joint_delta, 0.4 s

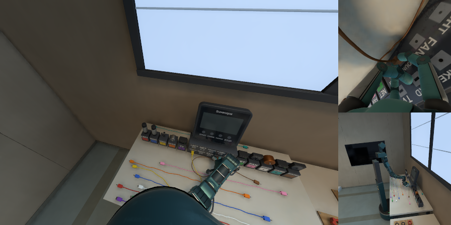R joints 60 20 73 -1 -93 -37, 375 -399 37, 59 -26 -76, 71 -28 65, 25, tips 0 30 106, 15 8 150, -13 8 149. Torso joints 830. Base. Head -8 45. Camera 109 -12 848, 70 -10 -71, -14 -99 0

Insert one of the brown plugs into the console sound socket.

R498505494501505501516t500500500i511506497m489506497 B500500500
